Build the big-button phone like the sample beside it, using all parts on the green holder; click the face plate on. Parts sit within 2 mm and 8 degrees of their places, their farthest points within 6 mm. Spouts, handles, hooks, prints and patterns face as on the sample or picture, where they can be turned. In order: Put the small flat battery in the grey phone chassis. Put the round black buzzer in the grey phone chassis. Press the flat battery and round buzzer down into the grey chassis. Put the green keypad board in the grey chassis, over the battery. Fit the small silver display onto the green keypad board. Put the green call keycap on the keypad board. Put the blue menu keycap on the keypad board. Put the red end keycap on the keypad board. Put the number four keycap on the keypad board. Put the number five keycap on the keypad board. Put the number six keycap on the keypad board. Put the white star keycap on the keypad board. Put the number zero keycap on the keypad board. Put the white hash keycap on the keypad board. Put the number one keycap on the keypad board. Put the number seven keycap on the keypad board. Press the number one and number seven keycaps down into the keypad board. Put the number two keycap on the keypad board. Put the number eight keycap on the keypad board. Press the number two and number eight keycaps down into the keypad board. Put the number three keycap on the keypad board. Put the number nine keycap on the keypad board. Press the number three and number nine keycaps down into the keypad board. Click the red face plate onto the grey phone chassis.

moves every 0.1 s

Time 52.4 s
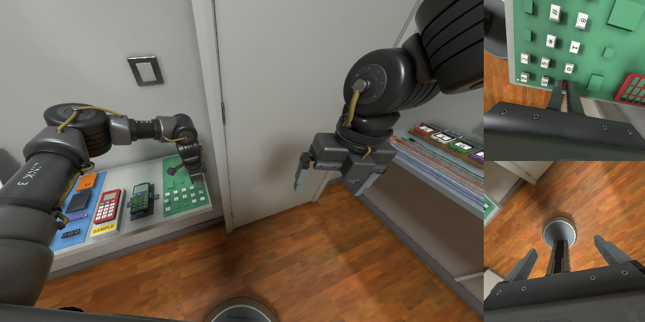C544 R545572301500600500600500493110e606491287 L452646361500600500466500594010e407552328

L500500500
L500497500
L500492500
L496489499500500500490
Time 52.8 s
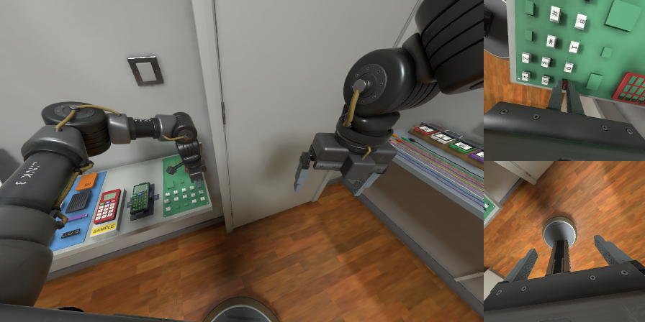C544 R545572301500600500600500493110e606491286 L452644361500600500466500594010e407551328

L489490496
L476492493
L460492490
L449492487
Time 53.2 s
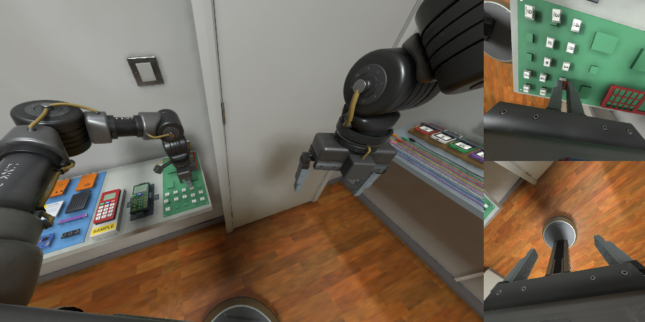C544 R545572301500600500600500493110e606491286 L440640358500600500466500594010e398548325

L444492484e452492475
L443492484e455491473
L443492484e458492471
L444494485
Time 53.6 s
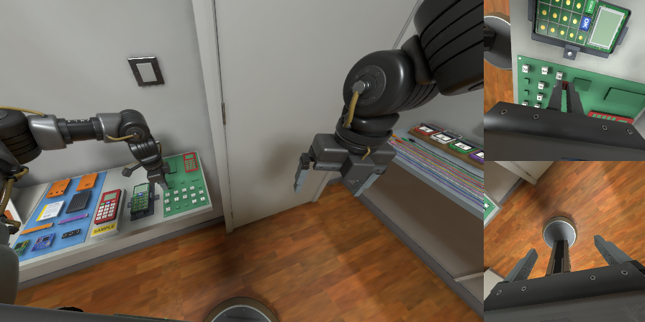C544 R545572301500600500600500493110e606491287 L417637352500600500466500594010e379546314

L446496485
L454497488
L467499491
L482502495
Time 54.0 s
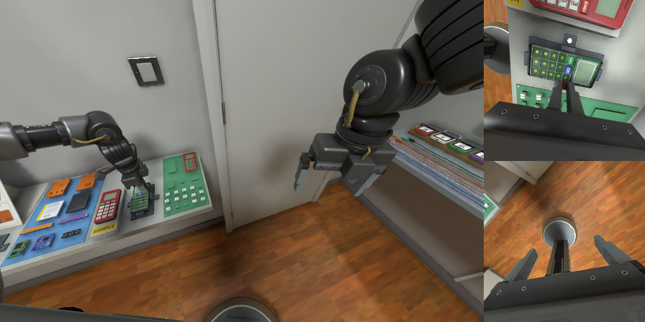C544 R545572301500600500600500493110e607491287 L400636348500600500466500594010e367546303

L493506498
L499506500
hold
L500501500
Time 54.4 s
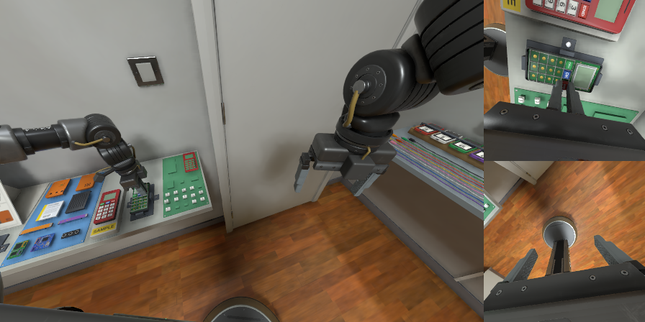C544 R545572301500600500600500493110e606491287 L399638347500600500466500594010e366547302

hold
hold
L500502500500501500500
L500505500
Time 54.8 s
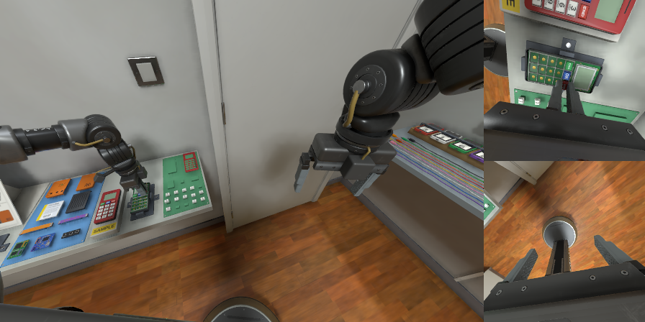C544 R545572301500600500600500493110e606491287 L399639347500600500466500594010e366547302

L500509500
L500511500
L499508499
hold
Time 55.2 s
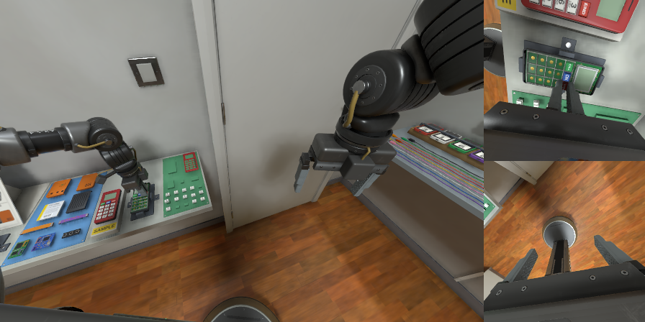C544 R545572301500600500600500493110e606492287 L399641348500600501466499594010e366548303

hold
hold
hold
L499504499
L499501499500500500510
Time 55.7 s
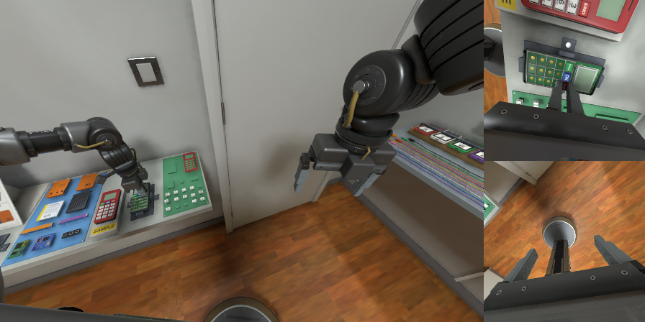C544 R545572301500600500600500493110e606491287 L399640348500600500466499594010e366548303

L499500499
hold
L500500500
hold
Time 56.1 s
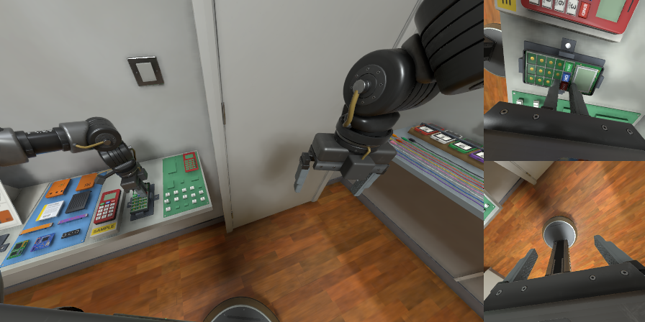C544 R545572301500600500600500493110e606491287 L399640347500600501466499594020e366548302

L501495500
L504492500
L521494502e510493510
L539499504e523496522
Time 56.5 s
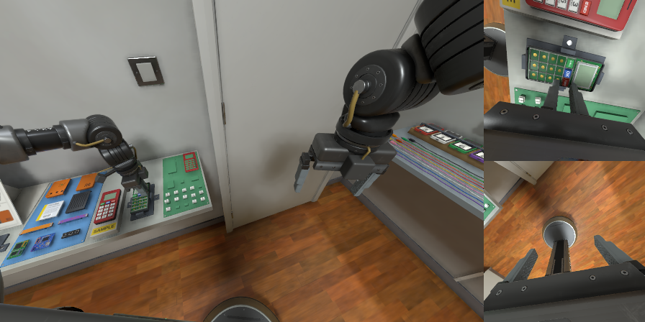C544 R545572301500600500600500493110e606491287 L402639348500600501466499594020e368547303

L550508506e530502528
L550515506
L532515503
L512509501
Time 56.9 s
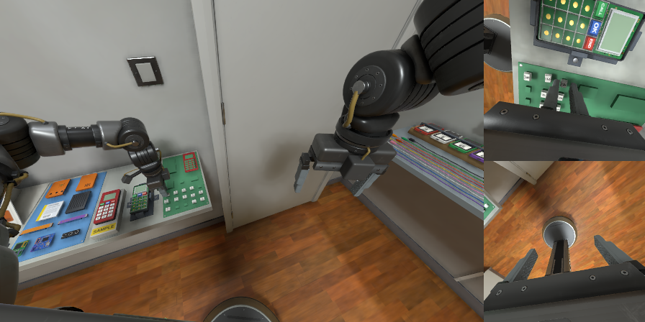C544 R545572301500600500600500493110e605491286 L420643349499600500466500594020e378549313

L500504500
hold
hold
hold
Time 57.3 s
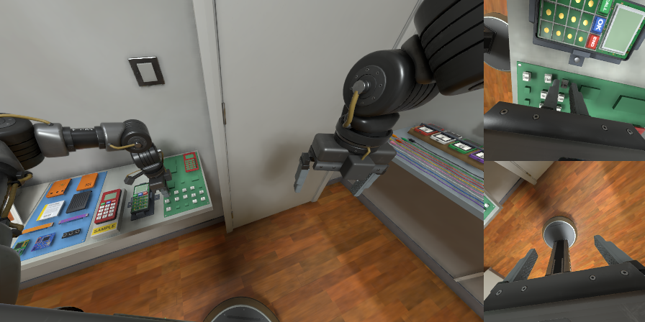C544 R545572301500600500600500493110e607491287 L420644350500600501466499594020e379550314

hold
hold
L500503500
L500506500
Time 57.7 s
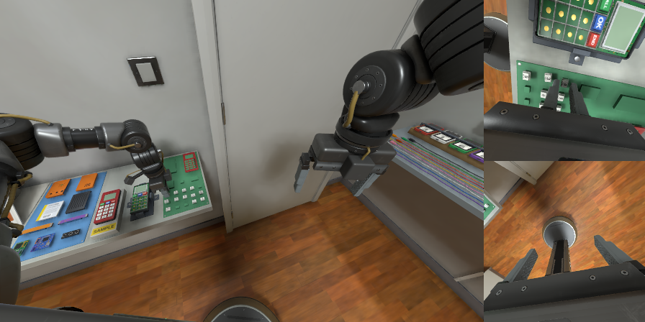C544 R545572301500600500600500493110e606491287 L420644350500600501466499594020e379550314

L501506500
hold
hold
L500499500499499500487
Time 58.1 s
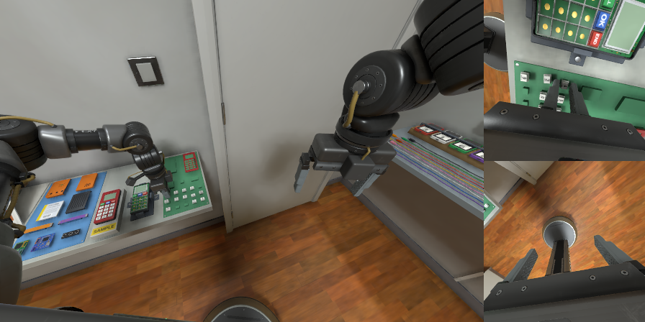C544 R545572301500600500600500493110e606491287 L420646350500600500466500594020e379551314

hold
L500499500500500500500
L500500500
L500499500
